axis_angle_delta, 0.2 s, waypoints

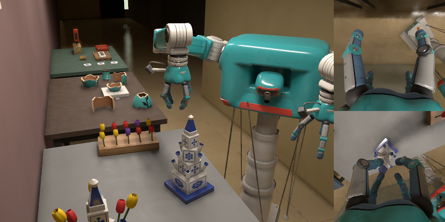R 568 -209 308, 0 -2 -100, -89 45 -1, 39, tips 0 -26 123, 26 0 123, 0 26 123, -26 0 123. L 521 218 249, 0 0 -100, 0 -100 0, 126, tips 0 73 123, 73 0 123, 0 -73 123, -73 0 123. Base. Camera 1396 175 679, -82 -41 -40, -45 89 0

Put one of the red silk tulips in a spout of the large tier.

right position: -3.9 -8.2 -3.0; rotation: 0.08 0.01 1.00 4.3; gripper: 3.9; thumb: 0.0 0.0 0.0; index: 0.1 0.0 0.0; middle: 0.0 0.0 0.0; ring: 0.0 0.0 0.0
left position: 0.0 0.0 0.1; rotation: 0.39 -0.92 -0.02 0.1
base: 0.0 0.0 0.0
